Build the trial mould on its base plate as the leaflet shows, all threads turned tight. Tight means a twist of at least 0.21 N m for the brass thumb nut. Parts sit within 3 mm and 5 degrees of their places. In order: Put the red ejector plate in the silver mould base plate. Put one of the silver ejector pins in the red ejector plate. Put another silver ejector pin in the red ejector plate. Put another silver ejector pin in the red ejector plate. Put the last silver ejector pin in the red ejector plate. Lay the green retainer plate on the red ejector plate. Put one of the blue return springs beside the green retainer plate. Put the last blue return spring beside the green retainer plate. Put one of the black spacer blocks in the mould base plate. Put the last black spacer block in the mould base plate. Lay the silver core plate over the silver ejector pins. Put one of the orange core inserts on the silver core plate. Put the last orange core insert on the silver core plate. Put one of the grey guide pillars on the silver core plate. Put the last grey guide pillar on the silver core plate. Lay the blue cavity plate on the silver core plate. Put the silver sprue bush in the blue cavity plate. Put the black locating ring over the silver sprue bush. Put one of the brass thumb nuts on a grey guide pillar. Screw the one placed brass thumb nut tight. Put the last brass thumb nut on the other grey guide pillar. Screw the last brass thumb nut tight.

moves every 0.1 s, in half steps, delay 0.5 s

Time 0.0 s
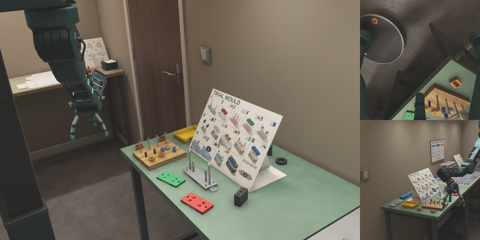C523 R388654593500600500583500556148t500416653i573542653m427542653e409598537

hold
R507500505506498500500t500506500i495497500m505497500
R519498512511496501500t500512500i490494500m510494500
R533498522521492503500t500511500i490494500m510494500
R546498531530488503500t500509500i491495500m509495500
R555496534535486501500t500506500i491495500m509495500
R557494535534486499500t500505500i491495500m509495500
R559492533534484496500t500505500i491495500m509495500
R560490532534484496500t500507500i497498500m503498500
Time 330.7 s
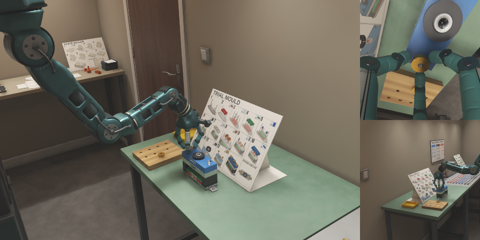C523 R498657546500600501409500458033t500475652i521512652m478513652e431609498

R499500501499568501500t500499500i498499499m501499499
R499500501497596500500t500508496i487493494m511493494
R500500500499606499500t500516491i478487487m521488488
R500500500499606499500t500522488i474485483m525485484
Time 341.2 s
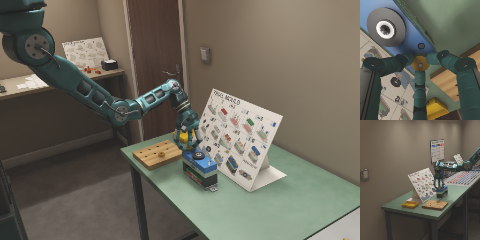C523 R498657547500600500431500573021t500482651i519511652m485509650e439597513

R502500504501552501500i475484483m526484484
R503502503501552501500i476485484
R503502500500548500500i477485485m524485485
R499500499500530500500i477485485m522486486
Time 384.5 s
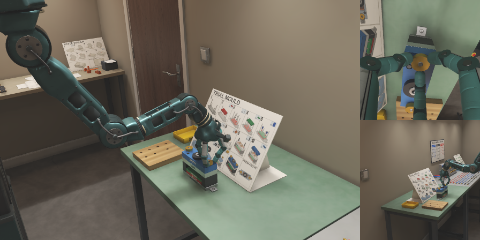C523 R515656517500600500402500482027t500479650i519511650m481511651e438608489

Rt500508497i487493494m513493494
R501500501500504500500t500514494i481489490m519489490
R501498501500520500500t500511496i484491492m516491492
R501498501500538500500
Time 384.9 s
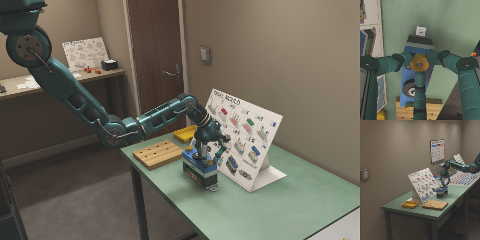C523 R515657517500600500402499482028t500477650i518511651m481511651e438609489

R503498500500546500500i484491491
R500498500500546500500t500511495i482490490m516491491
R500498500500548500500t500513494i480488488m519489489
R501500499500548500500t500515492i477487485m521488486
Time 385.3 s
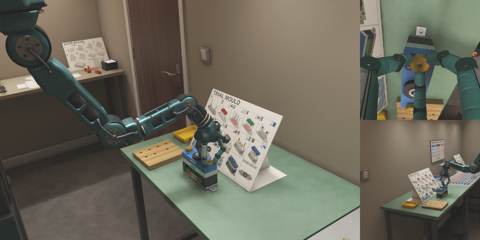C523 R515657517500600500401500488023t500479650i517510650m483510650e438608489

R500498500500548500500t500516492i476486485m522488486
R500498500500548500500
R500498500500548500500
R500498500500548500500
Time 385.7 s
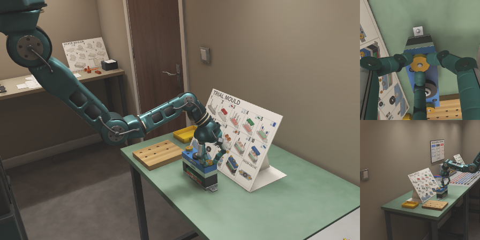C523 R515657517500600501404500527023t500480650i517510651m483510650e439607492

R500498500499548501500
R500498500499548501500
R500498500500548500500
R501498501500548500500
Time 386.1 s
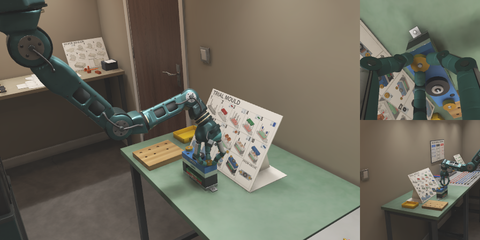C523 R515657517500600501417500555023t500480650i517510650m483510650e442604496

R503498503500548500500i478488485m524487485
R503498503500548500500
R504498501500550500500
R504498501500550500500
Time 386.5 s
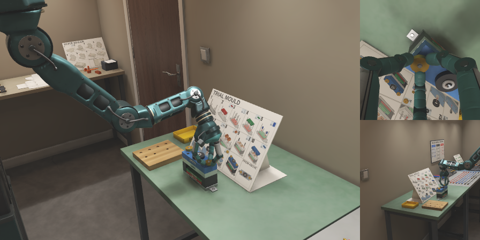C523 R515657517500600500445500583022t500481650i515509650m482510651e447599499

R504500498500550500500i479489486m522488486
R501500496500548500500t500518491i479489487m521489487
R501500496501550501500m520490488
R501500496501548501500
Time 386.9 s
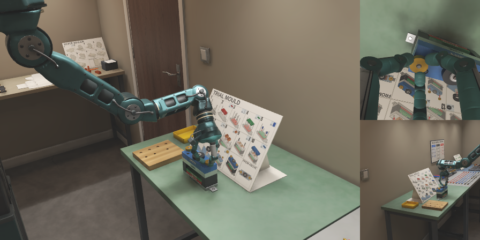C523 R515657518500600500472500596022t500479650i515509650m483510650e453593502

R500500494500530500500
hold
hold
R498500496501504501500
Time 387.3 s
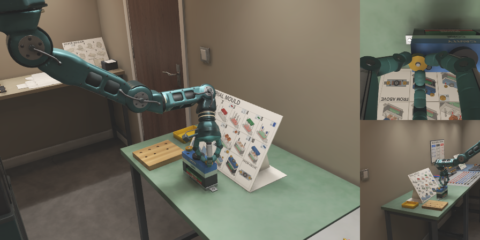C523 R515657518500600500511500599022t500477651i515509650m485509650e460583505

hold
hold
R497498497500500500500t500514493i483489490m515491491
R497498497500498500500t500504498i494496497m505497498
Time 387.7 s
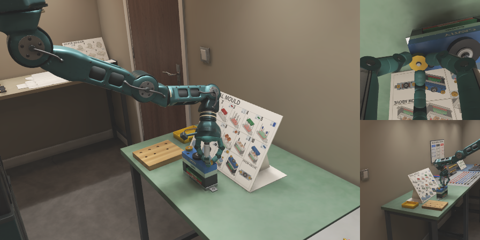C523 R516657518501600500519500598023t500478651i516509650m484509650e463578506

R497498497500496500500t500499500i499500500m499500500
R497498497501490501500t500498500i501500500
R499500499501464501500m500500499
R499502499500434500500m501500499
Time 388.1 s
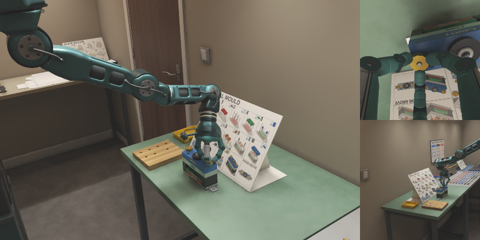C523 R516657518500600500520500598023t500479651i517510650m484509650e463578506

R497502500500416500500
R497500500500406500500t500501500
R500500500501400499500i498499499
R500500500501398499500
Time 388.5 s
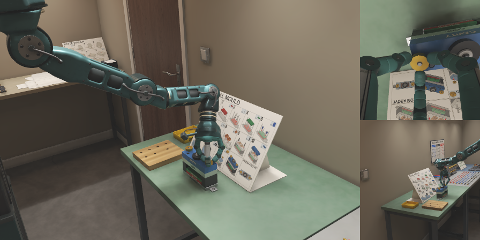C523 R516656517500600501507499600027t500477651i519511651m482510651e460583505

R500500497499398499500t500501500i498499499m501499500
R500500497499398499500
R501500499501398499500
R500500500503396500500i497498499m502499499
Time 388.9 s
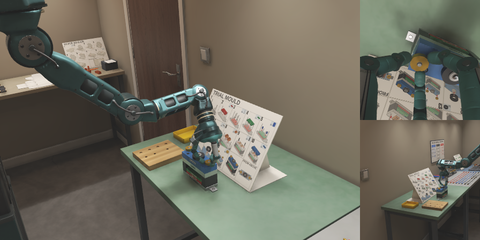C523 R515657518499600501442499582027t500477651i519511651m482510650e448598500

R501500499501420499500
R503500497500462497500
R501500499500490500500
R501500501
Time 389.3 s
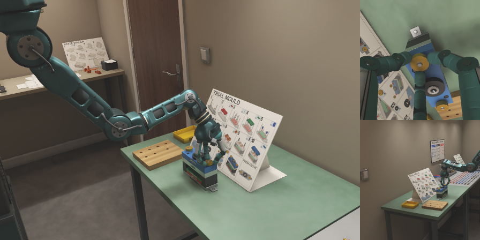C523 R515657518500600500400500509027t500477651i519511651m482510651e439607492

hold
Rt500502501i502501501m497502502
R504502501i503502501m496502502
R504502501499502501500t500502501
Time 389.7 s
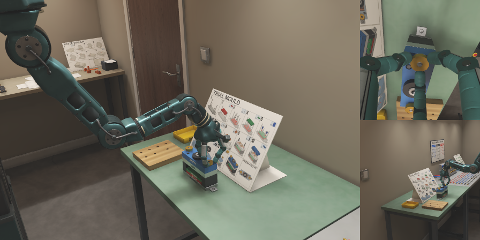C523 R515656517500600500402501482027t500477651i519511651m482510650e437609489

R501502501t500503501i501501501
R499502501500510500500t500504501i501501501
R497500500500530500500t500505500
R499500499499544501500t500503500
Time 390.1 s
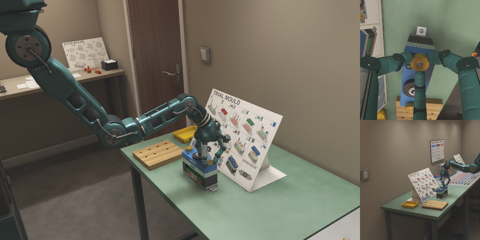C523 R516657517500600500402500482029t500479652i521512652m479512652e438608489

R499500499499546501500t500509496i489494495m510494496
R500500500500546500500t500517491i479488489m520488490
R497500500500548500500t500523486i473484483m526485484
R496500499500548500500m522487486
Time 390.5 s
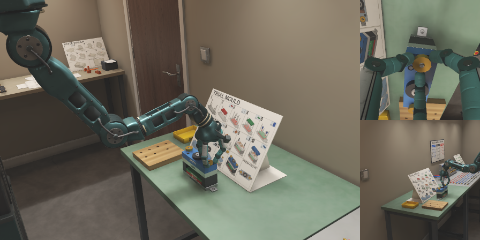C523 R516657518500600500400500493029t500482653i522513653m479512652e438608490

R496498499499548501500t500521488m521488487
R494498500499542501500t500520489
R493498499499530501500
R494498500500522500500
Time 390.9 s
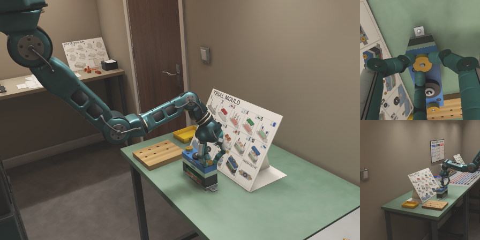C523 R516657518500600501405500532021t500484652i520512652m484509650e440606493

R494498503500518500500
R496498504500518500500m524486485
R497500506499518501500
R499500507499524501500i476486485
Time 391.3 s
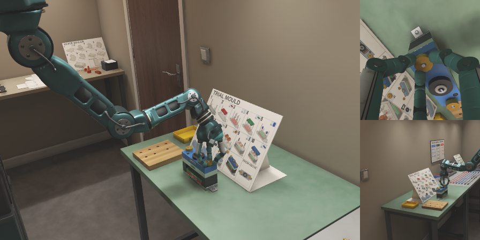C523 R516657517500600500415500553022t500484652i520512652m483510651e443603496

R497500506500536500500
R496500507501546501500t500518489m526485483
R495498512501550501500t500515491i475485484m527485483
R493498513500550500500
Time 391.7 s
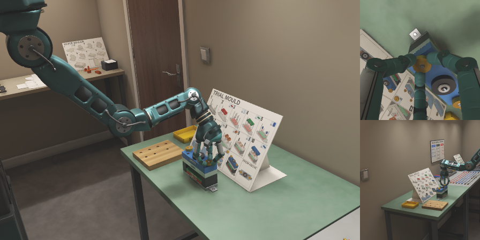C523 R516657517500600499424500565022t500485651i518511651m481511651e444602497

R495498514500548500500
R496500510501548501500i473485483m524487484
R496500507501550501500t500519490i473485483m522489486
R495500506501550501500m520489487
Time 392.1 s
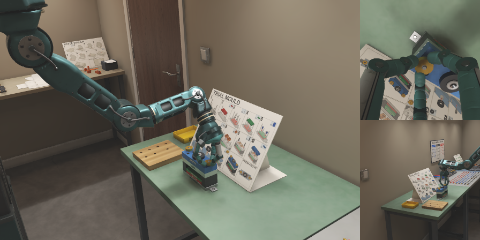C523 R516657516500600500449500586021t500487650i520511652m482510651e449598500

R493500507501550501500
R497498509500542500500m524488485
R503498508500530500500
R503500508501520501500i476486484m526486484
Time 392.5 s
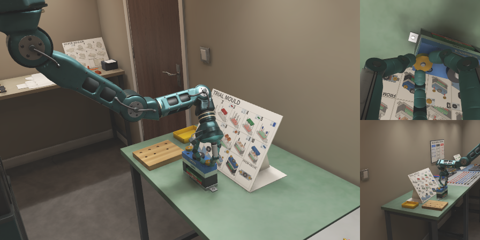C523 R516657517500600499481501598022t500484652i521512652m484509650e455591503

R502500504501516501500i476486485m523488485
R500500503503514500500
R499500504503514500500
R500500506501514501500
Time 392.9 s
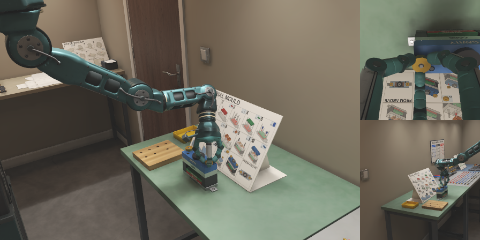C523 R516657517500600499507501600022t500482652i518510651m483510650e460583505

R500500506501512501500t500522488i476485484m521488487
hold
Ri475484484
Ri475484484
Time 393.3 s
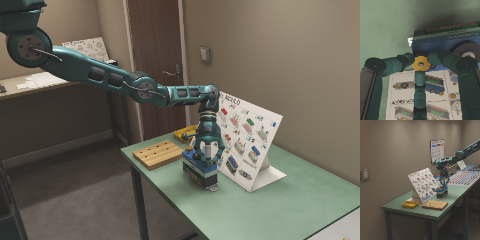C523 R516657517500600499517501599022t500483652i519511651m484509650e463578506

Ri475484484
Rt500511495i486491493m510494495e493512496
R499498507503498500500t500499500i499500500m501500500
R499498507503496500500i501500500m499500500
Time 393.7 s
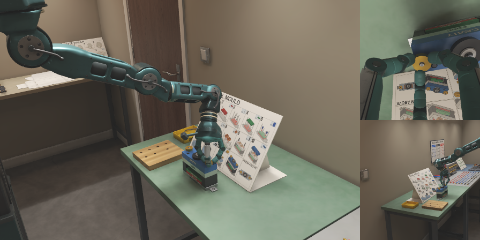C523 R516657517500600499520501598021t500483652i519511651m485509649e466573507

R497498506501496501500t500499500i501501500m499501500
R499500504501482501500t500499499i501501499m498501499
R499500504501458501500t500499499i502501499
R497500503501442501500t500498499i503501500m497501500
R499500501501434499500i501501500
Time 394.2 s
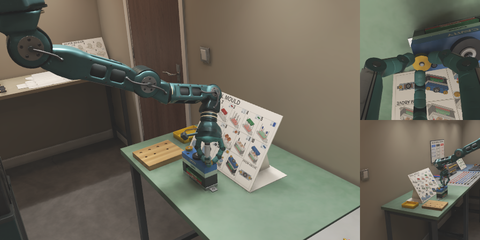C523 R516657517500600500519500598025t500480653i521512652m483510650e464577506

R500500500501418499500i499499500m500500501
R500502500500404500500m502499500
R500500500500400500500t500501500
R499500499501398499500t500498500i500500501m499501501
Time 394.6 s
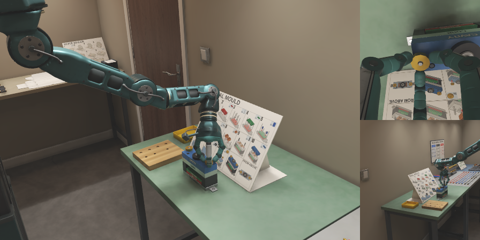C523 R516656518499600500499500600029t500478652i522513651m482510649e458587504

R499500499501398499500t500497500i501501501m497502502
R499500499500398500500
R500500497500398500500m497501501
R501500499501410499500
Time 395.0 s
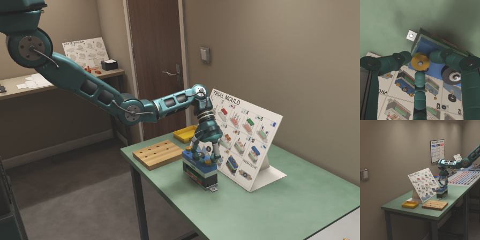C523 R516657518499600500439500579030t500477652i522512651m482511650e447600499

R501500499501448499500
Rm499501500
hold
hold
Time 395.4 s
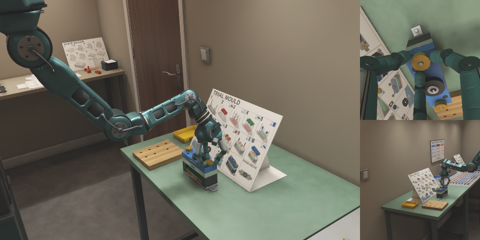C523 R515656518499600500400499506034t500474652i522513652m479512652e439607491

R500502500t500503501i498499501m502499501
R500502500500498503500t500504501i497498501m503498501
R500502500t500505500i496498500m504498500
R500500500500504500500t500506500i495497500m505497500
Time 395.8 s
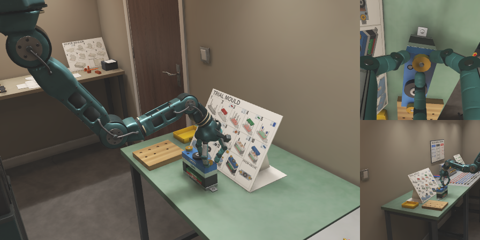C523 R516656518500600500402500483035t500474652i522513652m478513652e438609489

R500500500499520499500t500506500i499500500m505497500
R499500501500538500500t500505500m501500500
R499502501500546500500t500504498i492496497m507496497
R500502500500548500500t500513493i480489490m517490490
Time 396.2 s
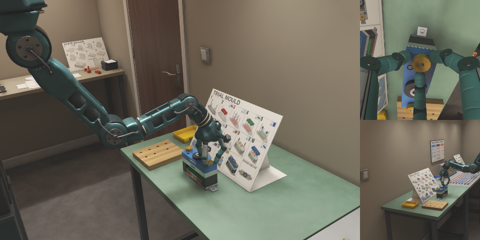C523 R516657518499600500402499482031t500477653i521512653m479512653e439608489

R500500500499548501500t500516491i476486487m521488488
R499500499499548501500m519489489
R499498499499546499500t500517491i475485485m520489488
R499498499499546499500t500514493i478487487m517491490
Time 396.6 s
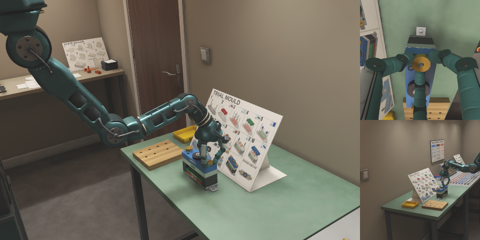C523 R516657518499600501400499506026t500481653i520512653m482511653e439608491

R497498500500548500500t500515492i476486485m519490489
R497498500499550501500t500516491i474485483m520489487
R496498502500548500500t500519490i472483481m524487485
R499498504500548500500i474484482m526486483
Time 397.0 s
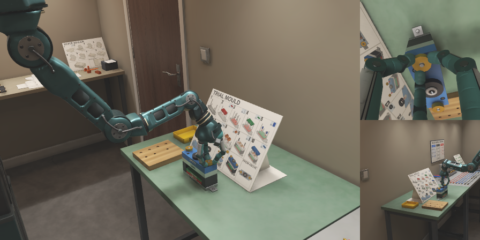C523 R516657518499600500407499536019t500484651i518510653m485508651e441605494

R500498506500550500500m527485482
R503500503499550501500t500521488i475485483m527485482
R503500500499550501500
R500500500501550501500t500523487m525486484
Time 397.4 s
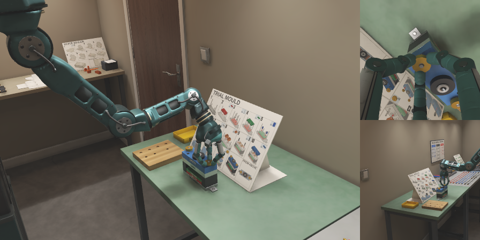C523 R516657517499600500425500566019t500484651i516509652m483510652e445602498

R497500500501548501500i472483481m523487485
R496500502500548500500
R496500504500550500500
R497500506500550500500
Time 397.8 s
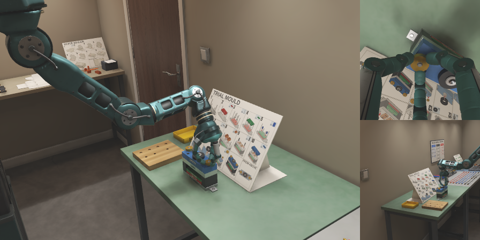C523 R516657517500600499456500590021t500482652i519511652m485509651e451595501

R502500507500548500500t500520489i472483481m527485483
R503500506501544501500
R501500501501532501500t500523488i475484483m526486484e536436511
Ri475484484m524487485
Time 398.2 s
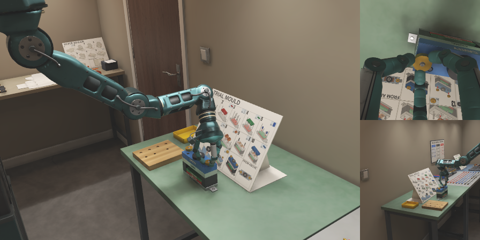C523 R516657517499600500485500599022t500483651i519511652m483510651e457588504

Rt500525487i475484483
Ri475484483
Rt500522489i477485485m521488487
Rt500510496i489493495m510494495
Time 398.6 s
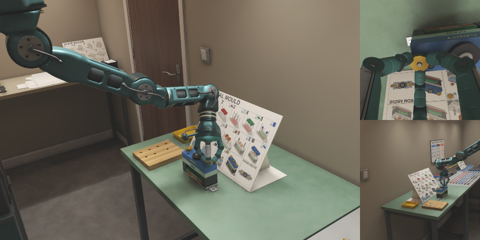C523 R516657518499600500517500599022t500479653i517510651m485509651e465575507

Rt500499500i500500501m500500501
Ri501500500m499501500
Rt500498500i501501500m499501500
Rt500498500i501501499m499501499
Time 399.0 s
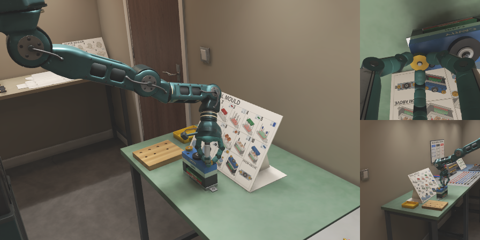C523 R516657518499600500520500598022t500480652i517510652m485509651e465574507

Rt500497499i503502499m497501499
Rt500496500i503502500m495503500
Rt500498500
Ri502501501
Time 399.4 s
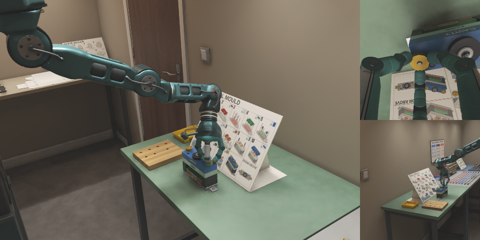C523 R516657518499600500520500598027t500477653i519511653m482510652e465574507

hold
R500500500500488500500
R500500500500472500500
R499500499500464500500
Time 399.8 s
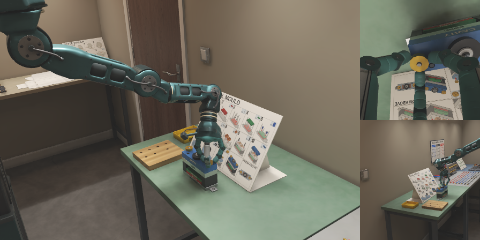C523 R516657518499600500520500598035t500473653i522512652m478513652e465574507

R500498500500462500500
R500500500500460500500
R500500500501442499500
R500500500501420499500
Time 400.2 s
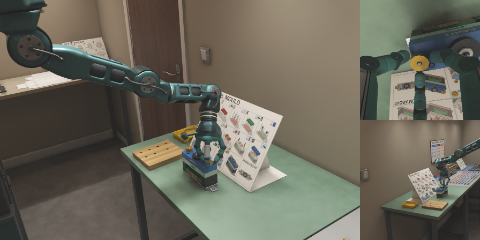C523 R516657518499600500514500599036t500474653i522513653m477513652e462580506

R500500500500410500500
R500500500500410500500
R499500499501438499500
R499502499
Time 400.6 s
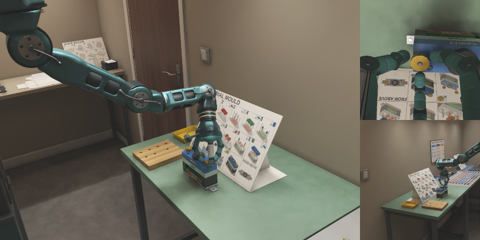C523 R516656518499600500476499597036t500474653i523513653m477513652e455591503

R500502500500496500500
hold
hold
R500500500t500502500i498499500m500500501
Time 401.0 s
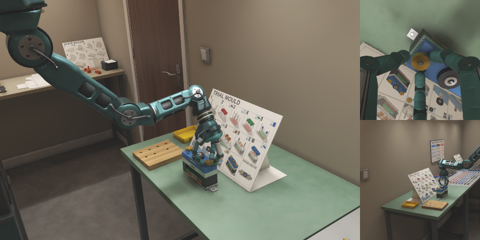C523 R516657518499600500428499569036t500474653i523513653m477513652e445601498

Rt500505500i495497500m503498501
Rt500505500m504498500
Rt500505500i495497500m505497500
Rt500505500i499500499m505497500
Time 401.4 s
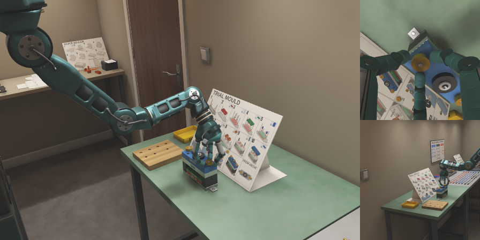C523 R516657518499600500424499565036t500474653i523513653m477513652e445602497

Rt500501500m505497500
Rt500502499i497498498m501499499
Rt500509496i487492495m509495495
Rt500516492i478487489m518490489
